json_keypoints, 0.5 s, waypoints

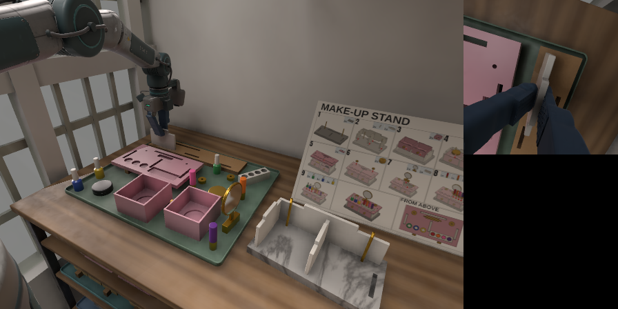R 741 267 72, 0 0 -100, 100 7 0, 7. Base. Camera 120 -395 483, 75 44 -49, 52 -85 4
{"arm": {"points": [741.3, 267.2, 192.2, 727.4, 266.0, 72.3, 754.2, 267.9, 72.2]}, "base": [0.0, 0.0, 0.000]}

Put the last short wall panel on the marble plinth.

{"arm": {"points": [737.6, 253.5, 222.8, 727.0, 252.1, 102.9, 746.9, 254.0, 102.7]}}
